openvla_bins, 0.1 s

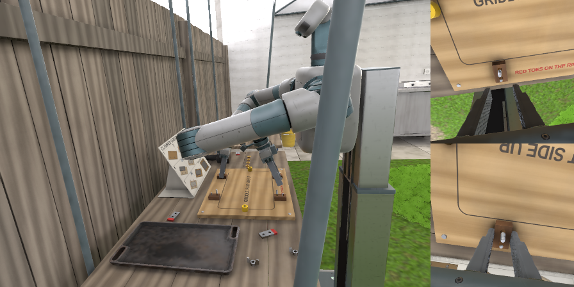R 38 170 1437, -13 94 30, -18 28 -94, 31. L 280 161 1137, 44 88 18, 17 -28 95, 42. Base. Camera 1372, -8 -96 -27

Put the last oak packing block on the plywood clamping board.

128 128 128 128 128 128 83 112 131 122 124 119 129 99 128 128 128
